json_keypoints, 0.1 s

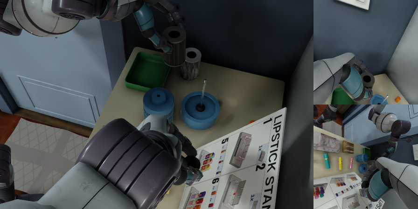R 651 -261 258, 61 -5 -79, -20 96 -22, 20, tips 21 38 153, 34 78 154, 9 79 154. L 679 85 227, 58 -33 -75, -51 -86 -1, 49, tips 22 -23 153, 34 -92 154, 9 -93 155. Base. Camera 565 -497 785, 8 57 -82, 99 -13 0
{"right": {"points": [576.9, -255.2, 352.2, 654.7, -280.1, 262.0, 646.7, -241.9, 253.4], "thumb": [21.4, 37.9, 153.1], "index": [33.8, 77.7, 154.4], "middle": [9.1, 78.8, 154.4]}, "left": {"points": [609.7, 124.6, 316.3, 661.2, 54.9, 226.4, 696.3, 114.5, 226.9], "thumb": [21.5, -23.0, 153.2], "index": [33.6, -92.5, 154.4], "middle": [9.1, -92.7, 154.5]}, "base": [0.0, 0.0, 0.000]}

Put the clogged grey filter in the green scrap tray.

{"right": {"points": [577.2, -255.8, 351.6, 653.4, -273.6, 259.8, 648.4, -249.7, 254.4], "thumb": [22.5, 52.1, 149.0], "index": [32.3, 69.6, 152.1], "middle": [8.9, 72.6, 152.2]}, "left": {"points": [584.9, 153.4, 278.9, 642.1, 92.7, 188.4, 667.6, 140.6, 188.6], "thumb": [22.5, -36.9, 151.1], "index": [33.4, -85.0, 153.3], "middle": [8.9, -85.1, 152.9]}, "base": [0.0, -0.1, 0.000]}
